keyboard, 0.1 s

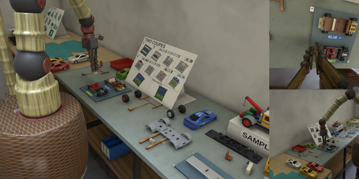R -240 539 1334, 9 99 -10, 71 -14 -69, 4. Base. Camera 647, 0 46 89, 100 -1 0

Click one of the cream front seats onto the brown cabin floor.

> d22 f1 s7 e2 x4
